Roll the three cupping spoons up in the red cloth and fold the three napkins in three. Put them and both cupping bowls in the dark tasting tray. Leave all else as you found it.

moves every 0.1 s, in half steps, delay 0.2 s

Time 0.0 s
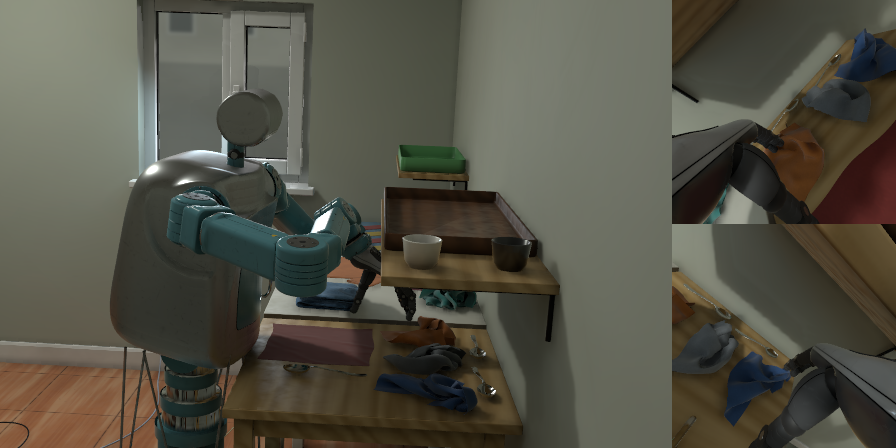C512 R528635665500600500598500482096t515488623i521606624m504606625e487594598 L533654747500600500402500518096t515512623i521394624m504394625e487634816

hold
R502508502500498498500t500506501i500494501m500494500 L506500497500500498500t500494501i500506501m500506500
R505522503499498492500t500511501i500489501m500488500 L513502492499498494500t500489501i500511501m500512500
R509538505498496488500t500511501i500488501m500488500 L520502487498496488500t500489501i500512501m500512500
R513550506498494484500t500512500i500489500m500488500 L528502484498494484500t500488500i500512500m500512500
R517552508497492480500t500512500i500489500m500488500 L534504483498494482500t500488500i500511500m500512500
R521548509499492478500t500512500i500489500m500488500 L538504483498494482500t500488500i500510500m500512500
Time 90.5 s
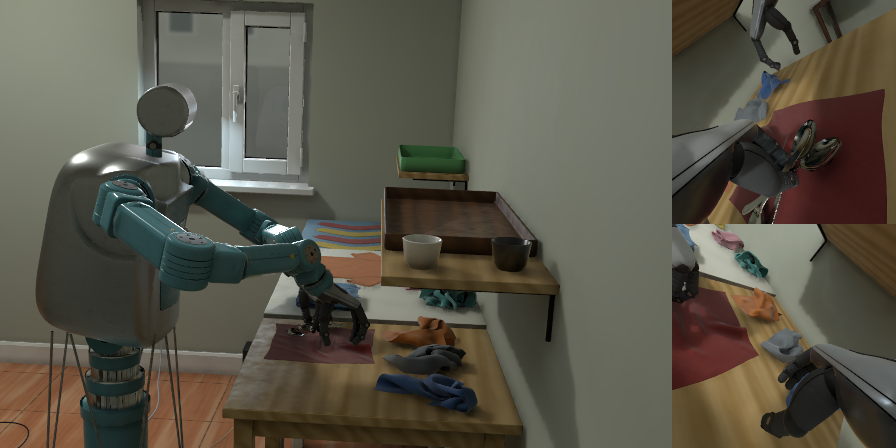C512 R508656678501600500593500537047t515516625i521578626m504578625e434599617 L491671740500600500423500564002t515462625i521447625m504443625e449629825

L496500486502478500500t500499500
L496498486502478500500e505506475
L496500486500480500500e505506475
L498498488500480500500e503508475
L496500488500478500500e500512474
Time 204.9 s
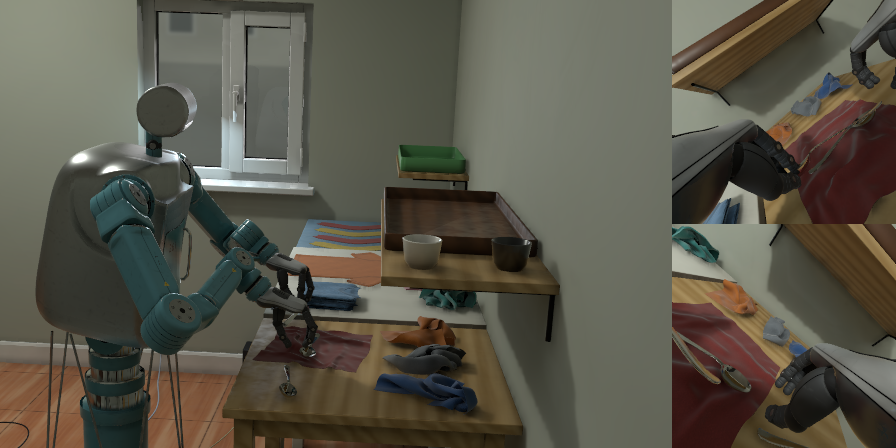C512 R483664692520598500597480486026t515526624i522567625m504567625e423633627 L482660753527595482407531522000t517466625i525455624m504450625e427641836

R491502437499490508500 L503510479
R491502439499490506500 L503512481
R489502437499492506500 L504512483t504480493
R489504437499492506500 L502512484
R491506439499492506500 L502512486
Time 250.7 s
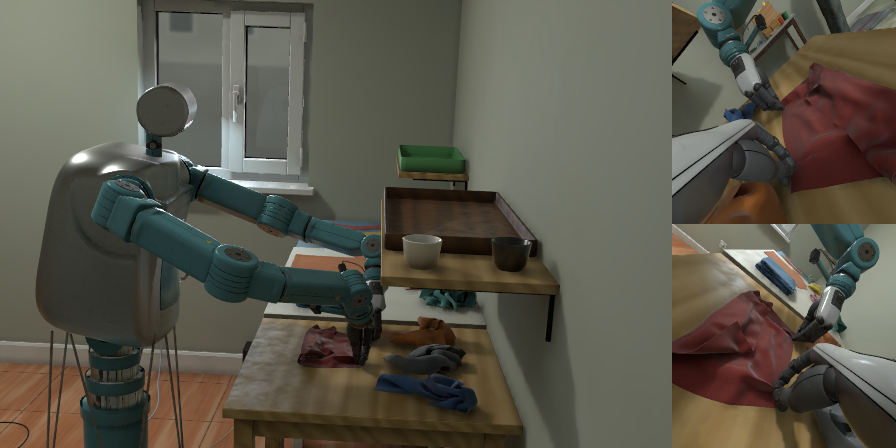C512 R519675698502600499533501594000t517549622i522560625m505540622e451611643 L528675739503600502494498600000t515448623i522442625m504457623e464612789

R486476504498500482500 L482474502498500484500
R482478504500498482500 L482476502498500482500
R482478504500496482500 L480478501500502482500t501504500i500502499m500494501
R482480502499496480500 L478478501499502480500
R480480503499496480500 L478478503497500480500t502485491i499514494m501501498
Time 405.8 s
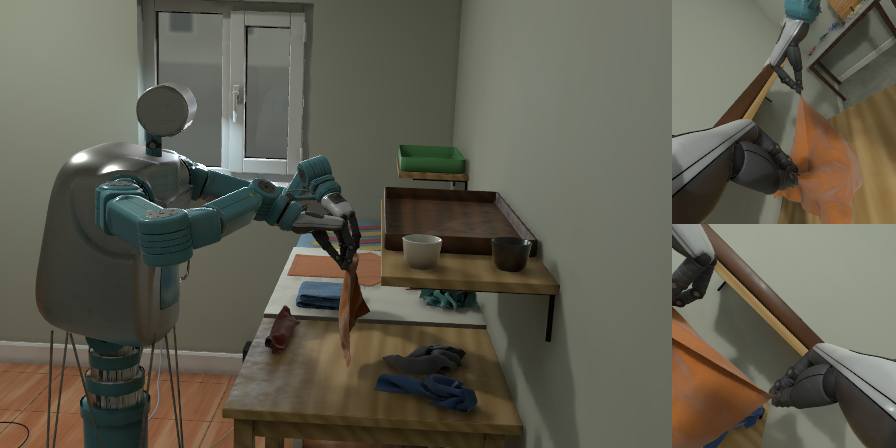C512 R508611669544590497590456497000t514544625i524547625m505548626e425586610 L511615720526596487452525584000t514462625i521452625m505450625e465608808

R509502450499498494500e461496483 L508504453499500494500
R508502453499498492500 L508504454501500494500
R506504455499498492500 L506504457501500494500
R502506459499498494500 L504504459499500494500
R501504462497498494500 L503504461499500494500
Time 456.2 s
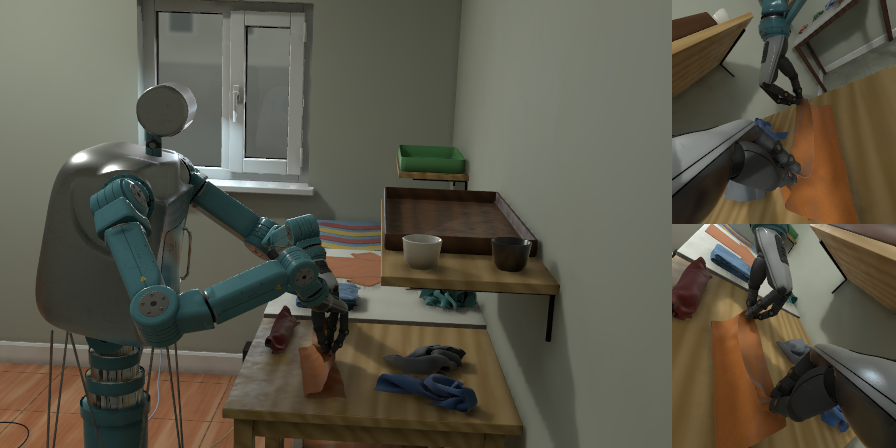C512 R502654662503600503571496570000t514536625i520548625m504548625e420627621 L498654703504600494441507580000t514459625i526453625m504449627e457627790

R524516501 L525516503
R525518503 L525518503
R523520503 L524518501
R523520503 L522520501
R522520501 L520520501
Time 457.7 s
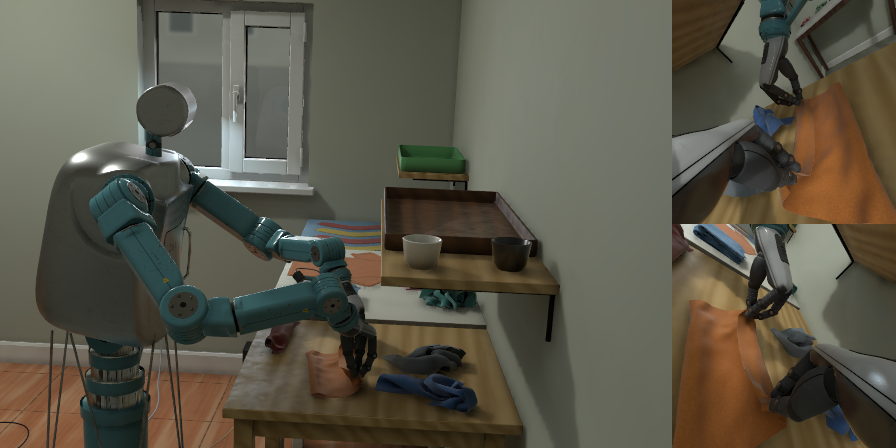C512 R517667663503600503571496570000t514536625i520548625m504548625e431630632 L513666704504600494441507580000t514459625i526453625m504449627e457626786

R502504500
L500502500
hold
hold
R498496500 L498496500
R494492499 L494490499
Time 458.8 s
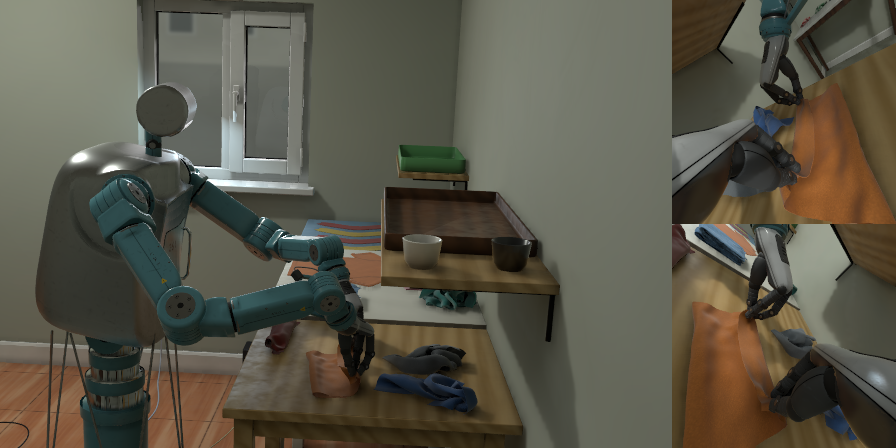C512 R515666663503600503571496570000t514536625i520548625m504548625e430630631 L511665704504600494441507580000t514459625i526453625m504449627e456627787

R480502499 L479504497
R480504499 L480504499
R480504499 L480504499
R480506499500500502500 L482506499
R482508499 L482508499
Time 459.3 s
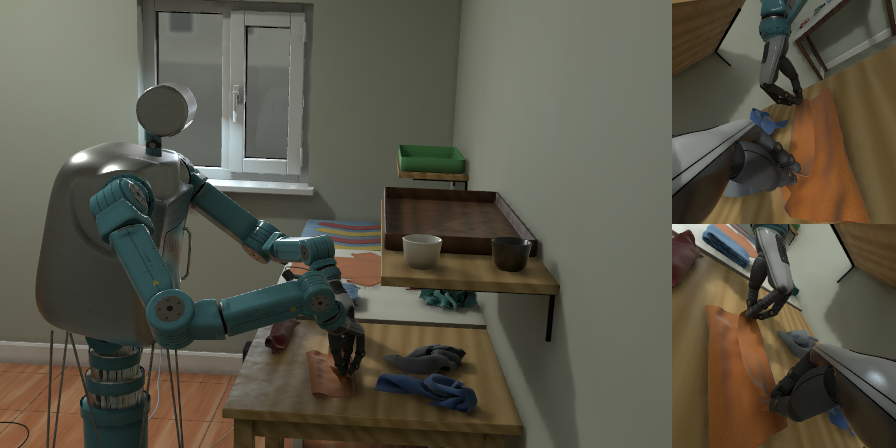C512 R510666663503600503571496570000t514536625i520548625m504548625e425631628 L506666704504600494441507580000t514459625i526453625m504449627e455629788

R482512499 L482512499
R484512498 L484512498
R486512498 L486514500
R490512497 L488512500
R492512499 L490510499
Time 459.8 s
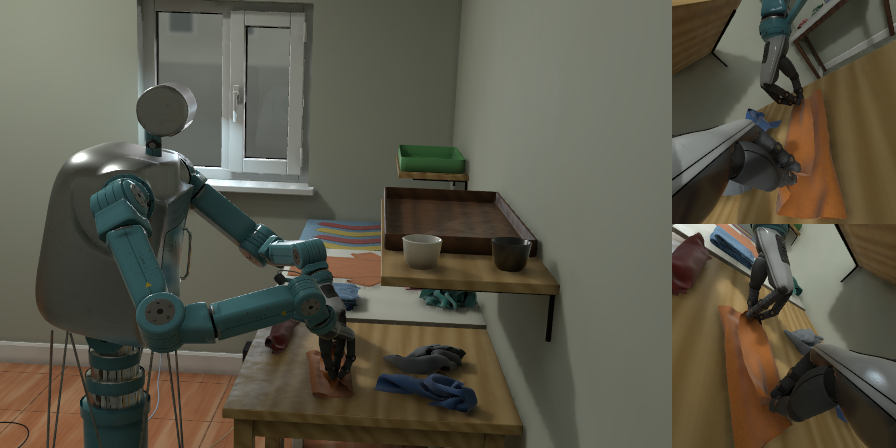C512 R506669662502600503571496570000t514536625i520548625m504548625e421632626 L502668703504600494441507580000t514459625i526453625m504449627e453632790

R494510501 L494508499e503498504
R496504501 Le504496501
hold
hold
hold
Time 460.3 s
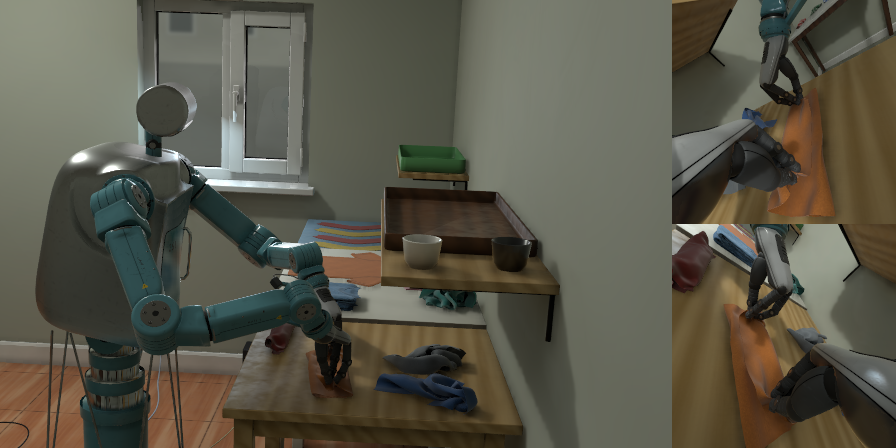C512 R504671662502600503571496570000t514536625i520548625m504548625e419633625 L500670703504600494441507580000t514459625i526453625m504449627e453633791

hold
R499500508 L499500508
R500500516 L500500516
R499500524500502500500 L501500524
R498500527 L500500526500502500500
R498502527 L500502528
R498502527 L500502528
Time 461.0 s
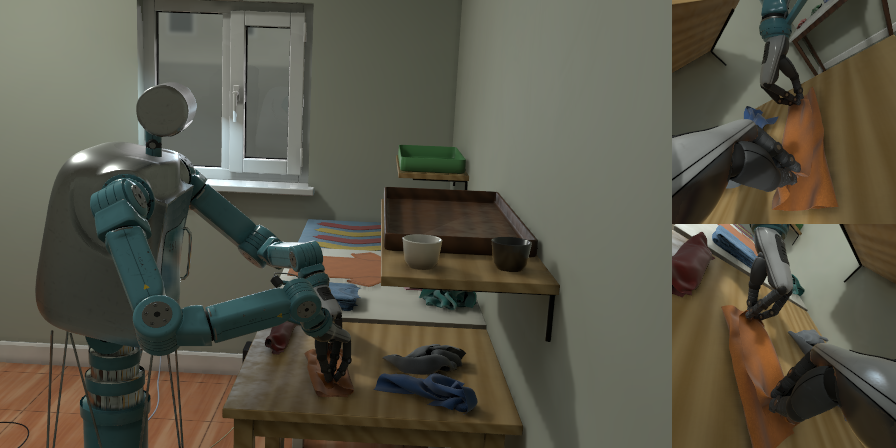C512 R503671666502600503572496570000t514536625i520548625m504548625e419634626 L500670707504600494441507580000t514459625i526453625m504449627e452633793

R498500529500502500500 L500500528502502502500
R498500529 L500500526
R498500527 L502500526500502500500
R500500526 L500502526
R499500520 L501500522
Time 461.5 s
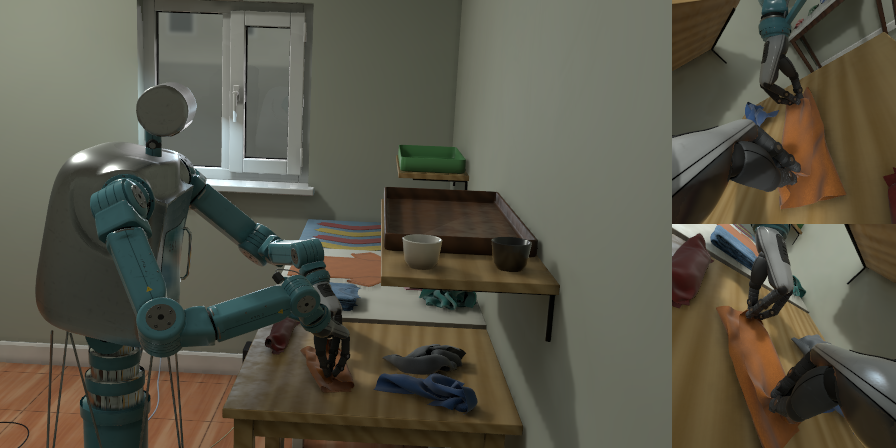C512 R503671672502600503572496569000t514536625i520548625m504548625e420635629 L500670713504600495442506581000t514459625i526453625m504449627e452634800

R500500514500502500500 L500500514
R499500506 L501500508
hold
hold
R500500500
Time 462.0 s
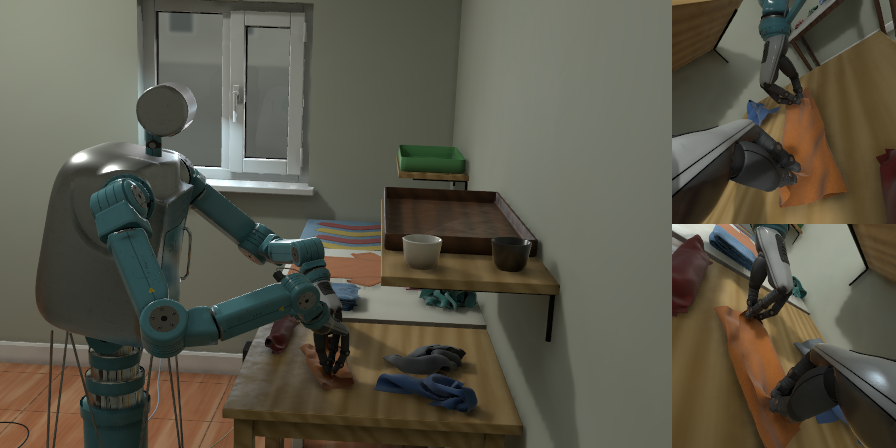C512 R503671677502600503573497568000t514536625i520548625m504548625e421637630 L500671718504600494442507581000t514459625i526453625m504449627e451634804

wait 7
R501500494 L499500494
R502500488 L500500488
R502500484 L500500484
R501500482 L500500484
R501500482500498500500 L500500482
R501500482 L501500482
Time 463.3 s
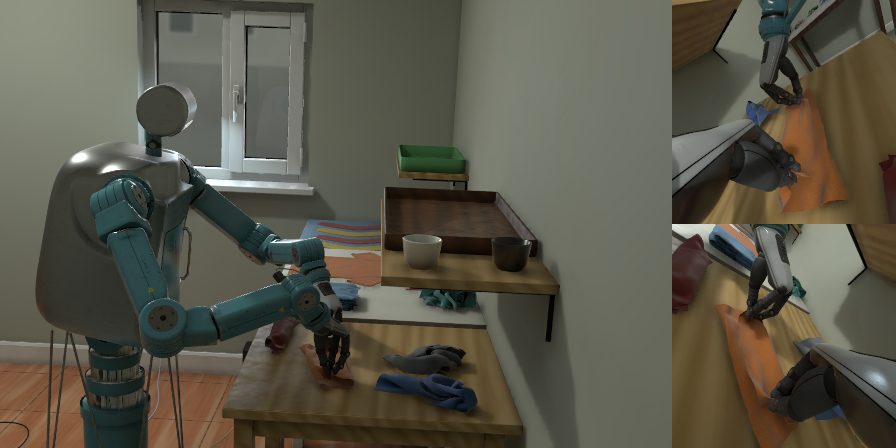C512 R503671675502600503573496568000t514536625i520548625m504548625e420636630 L500671716504600495442507581000t514459625i526453625m504449627e452634802

R502500486 L502500484
R500500488 L500500488
hold
L500500498500498500500
L500500500
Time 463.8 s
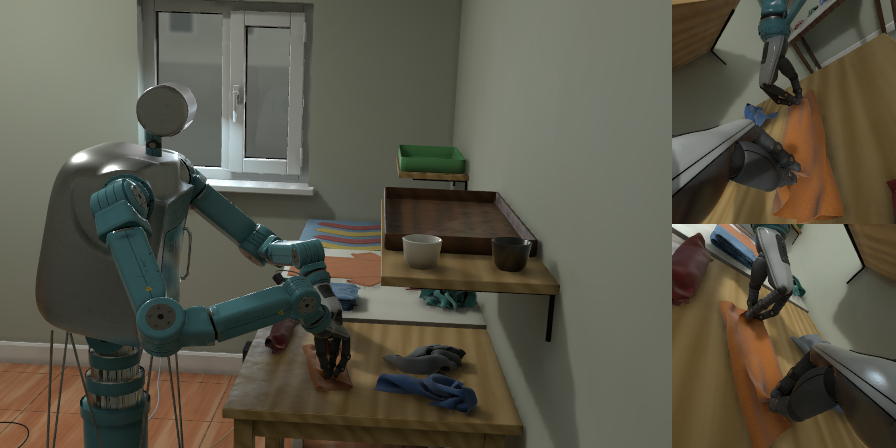C512 R503671671502600503572496569000t514536625i520548625m504548625e420635628 L500670712504600495442507581000t514459625i526453625m504449627e452634798

hold
hold
R500504500 L500506502
R500508500 L500510500
R500512500 L500510500
R500512500 L500510500
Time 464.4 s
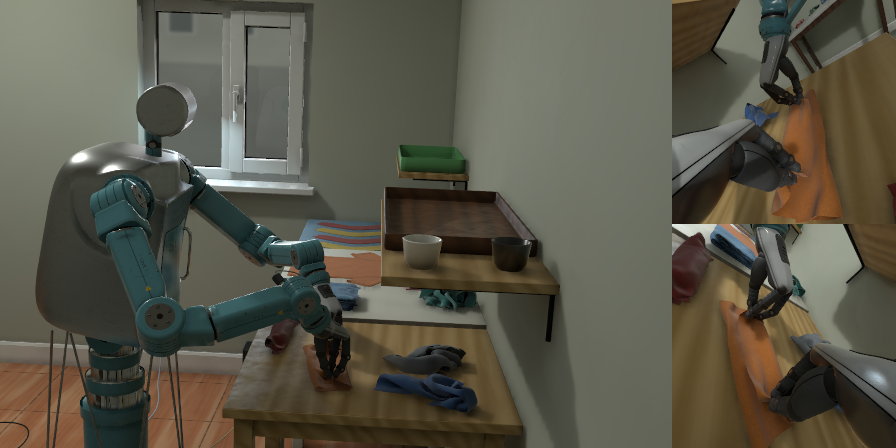C512 R503671670502600503572496569000t514536625i520548625m504548625e420635628 L500671712504600495442507581000t514459625i526453625m504449627e452634798

R500510500 L500510500
R500510500 L500510500
hold
hold
hold
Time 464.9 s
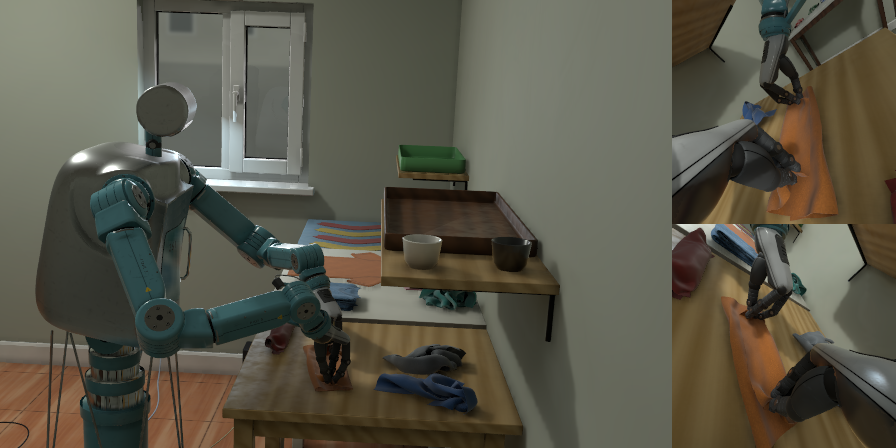C512 R503674670502600503572496569000t514536625i520548625m504548625e419636628 L500674712504600495442507581000t514459625i526453625m504449627e451635798

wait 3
L500502500
R500502500
L500504500
hold
L500504500
hold
hold
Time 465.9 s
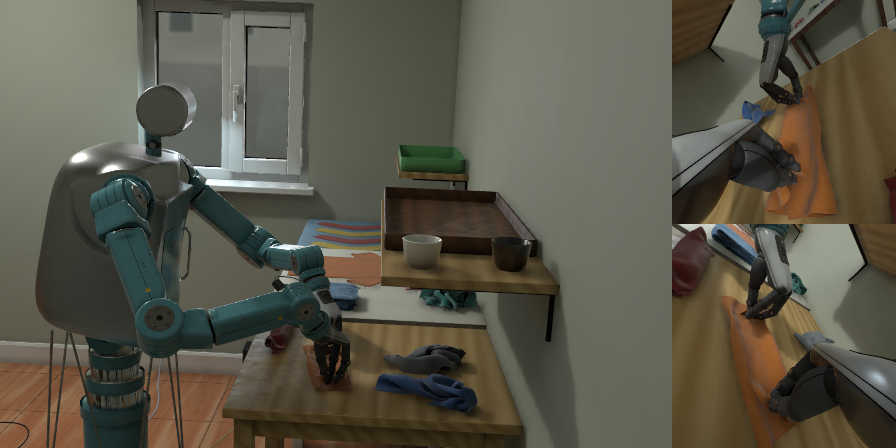C512 R503675670502600503572496569000t514536625i520548625m504548625e419636629 L500674712504600495442507581000t514459625i526453625m504449627e451635798

R501502506 L501502504
R500502514 L502502512
R499500518 L501504520500502500500
R499500520 L501504522
R501502520 L501504520
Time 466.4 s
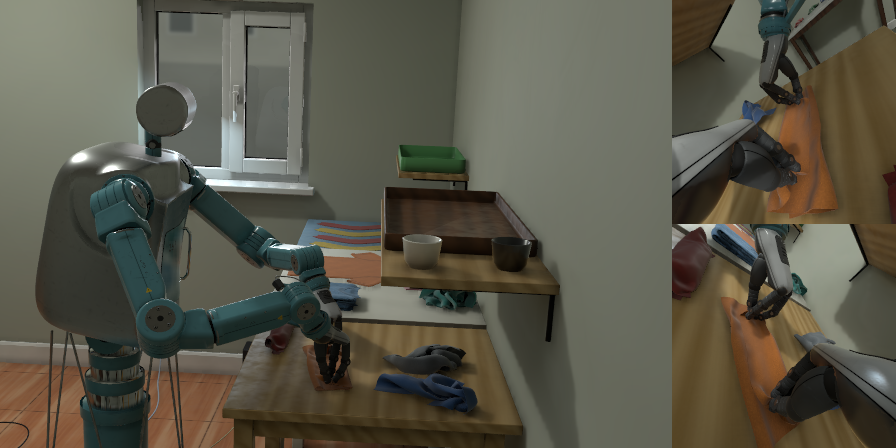C512 R503675672502600503572496569000t514536625i520548625m504548625e419636629 L500674713504600495442507581000t514459625i526453625m504449627e451635799

R501502520500502500500 L501504520
R501500520 L501504522
R499502520 L501504522
R499502520 L501504522
R501502520 L501504520500502500500
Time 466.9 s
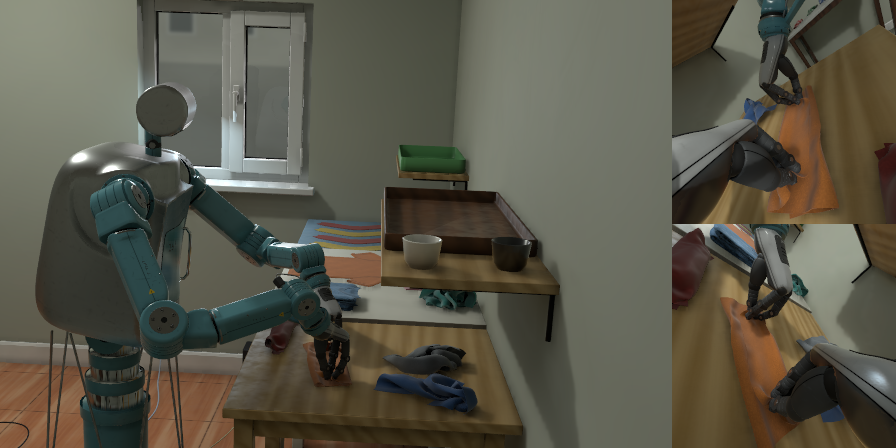C512 R503675677502600503573497568000t514536625i520548625m504548625e420638631 L500674718504600494443507582000t514459625i526453625m504449627e450636804

R501502520500502500500 L501504520
R501502520 L501504522
R500502514 L502504516
R499502508 L501504508
R500502502
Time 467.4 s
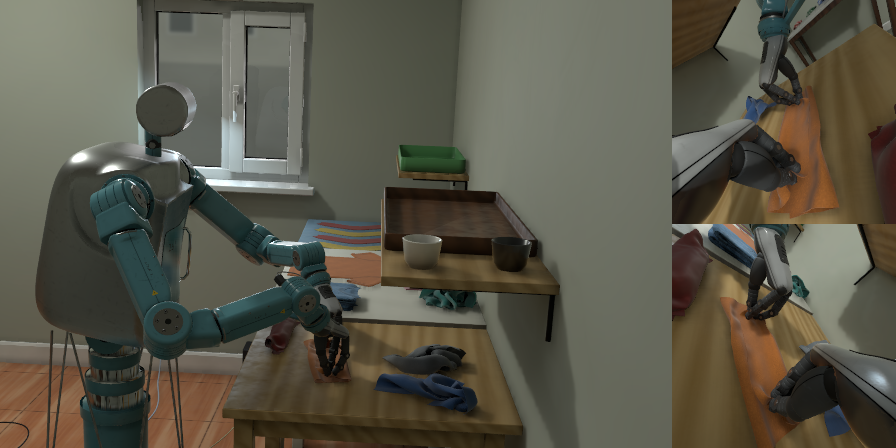C512 R503675682502600502574497568000t514536625i520548625m504548625e422639634 L500674723505600494443507582000t514459625i526453625m504449627e449636808

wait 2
R500502502 L501504504
R499502510 L502504512
R499502518500502500500 L501504520500502502500
R497502525 L501504524
R497502525502502500500 L501504524500502500500
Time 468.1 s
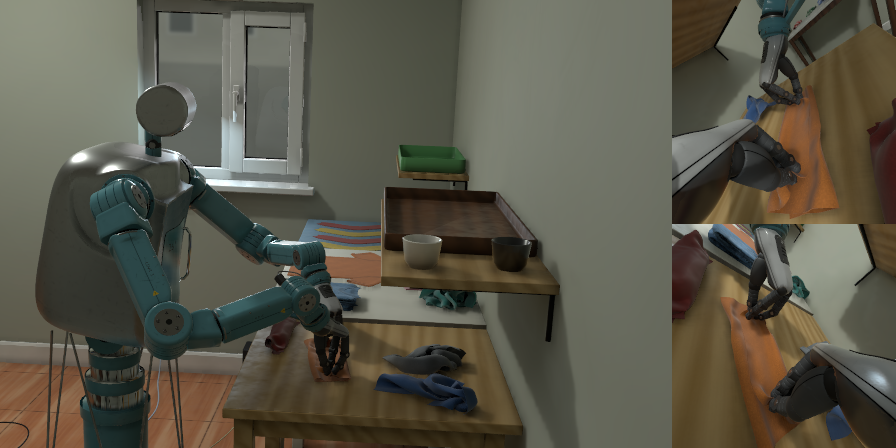C512 R503675683502600503574497568000t514536625i520548625m504548625e422639634 L501674725505600494443507582000t514459625i526453625m504449627e449636810

R499502524 L501504524500502500500
R499502524500502500500 L502504526
R499500524 L502504526500502502500
R497500525500502500500 L502506526
R497502525 L501506524502502500500
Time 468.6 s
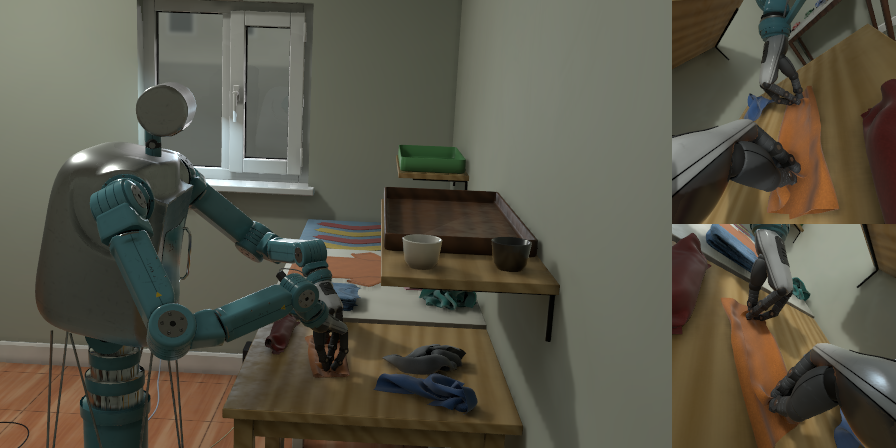C512 R502675690503600503575496566000t514536625i520548625m504548625e423641637 L501674731504600494445507583000t514459625i526453625m504449627e448635815

R497502525500502500500 L501504524502502500500
R499502522500502500500 L502504526500502502500
R499502524 L502506526500502502500
R499502524500502500500 L502506526500502500500
R497502525500504500500 L501504524500502500500
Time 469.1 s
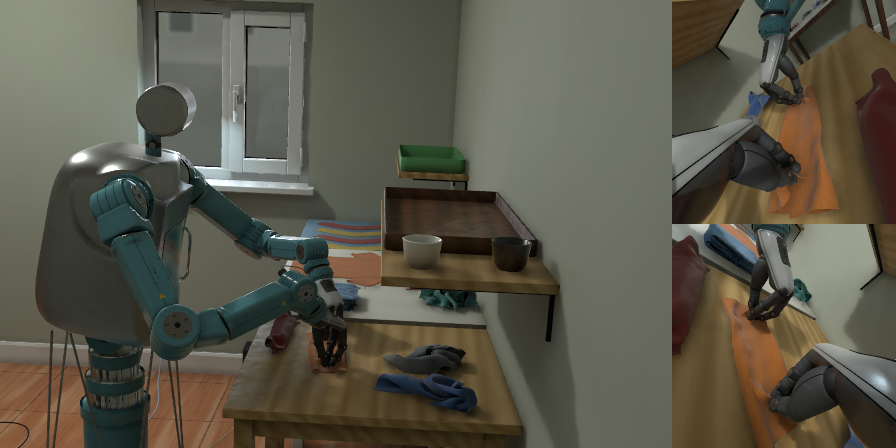C512 R502675696503600502576496565000t514536625i520548625m504548625e424642641 L501674736504600494446507584000t514459625i526453625m504449627e447634820

R497500523 L502504526
R499500522 L501506524500502502500
R499502524502502500500 L501504524
R499502524 L502504526502502500500
R497502525500502500500 L500506526m500510495
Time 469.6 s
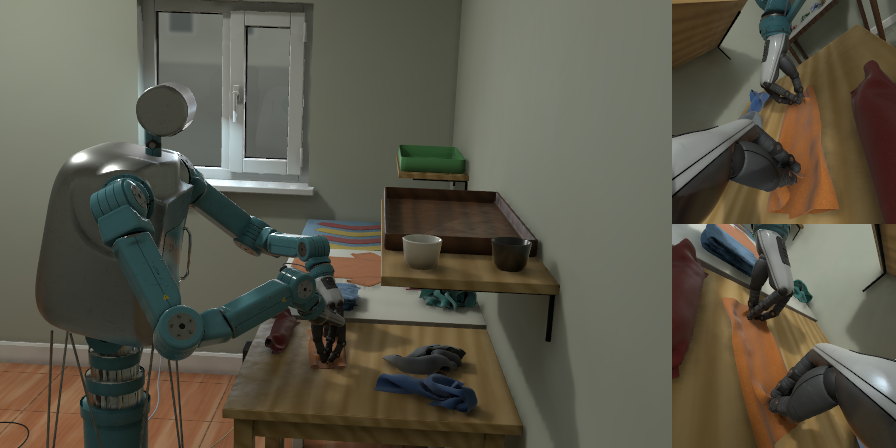C512 R501675702503600502577497564000t514536625i520548625m504548625e425644644 L502674743504600494448507585000t514459625i526453625m504449627e445633825

R497502525 L502506526500502500500
R497502525500502500500 L502504526500502502500
R499502522 L502504526500502502500
R499502524500502500500 L501504524
R499502522 L501506524500502500500
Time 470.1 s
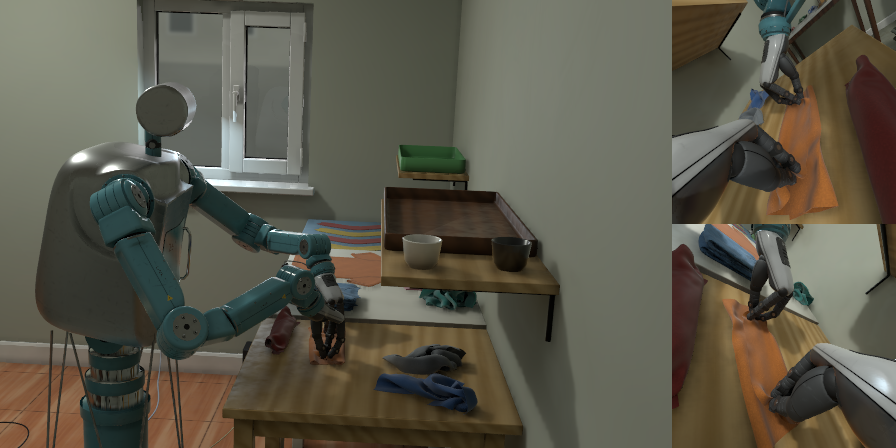C512 R500675708503600503578496562000t514536625i520548625m504548625e426645648 L502674749504600494449507586000t513459625i526453625m503450626e444632829

R497502523500502500500 L502506526
R497502523 L502504526500502502500
R499502524500502500500 L502504526500502502500
R499502524500502500500 L502506526
R497502525500502500500 L501506524502502500500
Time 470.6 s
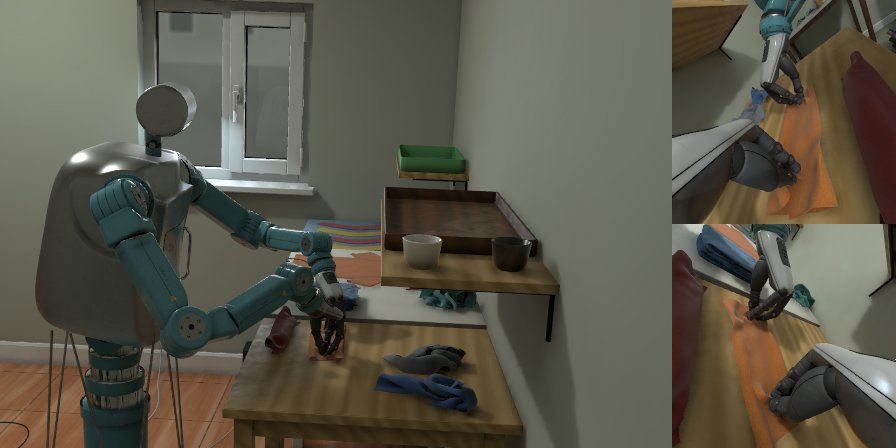C512 R500675715503600503579496561000t514536625i520548625m504548625e427646653 L502674756504600493451507587000t513459625i526453625m503450626e442631833

R499502520500502500500 L501506524
R500502514
hold
hold
R500500500 L501504504
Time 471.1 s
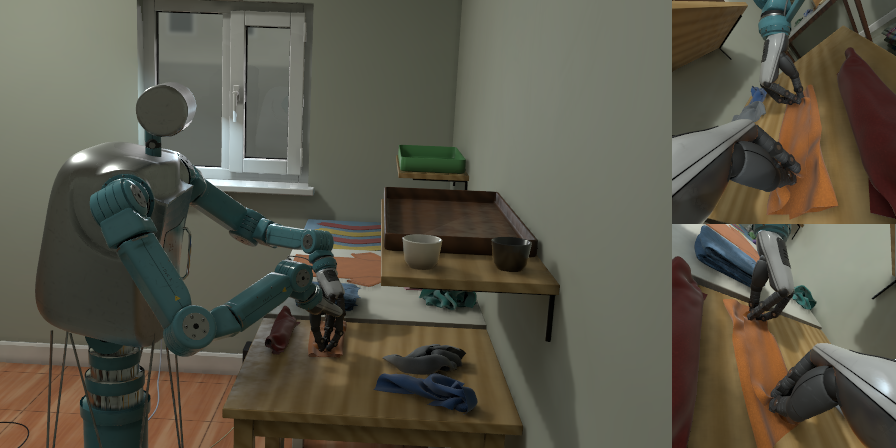C512 R500675720503600502580496560000t514536625i520548625m504548625e429647657 L502674761504600494452507588000t513459625i526453625m503450626e440630836

R500496498 L499500504
R500490498 L499494504
R500484498 L500488502
R500482498 L500484502
R499482496 L498482502
